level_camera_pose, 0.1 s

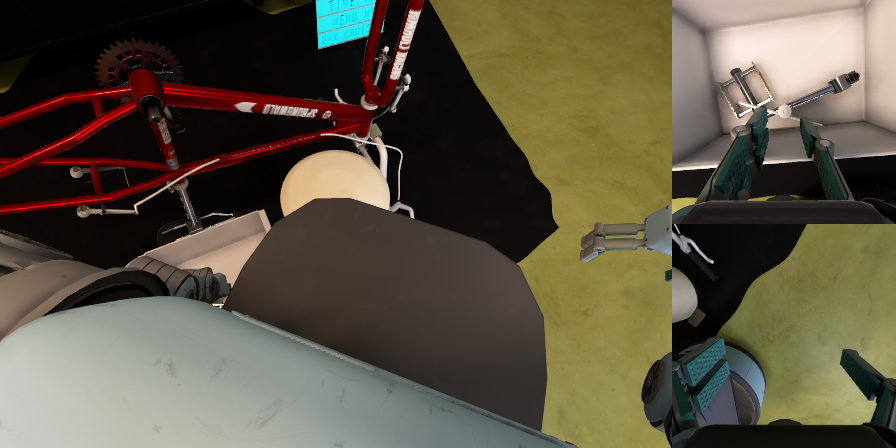R 475 563 197, 0 100 0, 94 0 -35, 120. L -304 916 243, -12 97 20, 95 5 31, 38. Camera 1072, 0 90 43, 100 0 0
R619641299500600500594500465120 L424729311488597520595505531038

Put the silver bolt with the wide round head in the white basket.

L423724317490599510598508521065
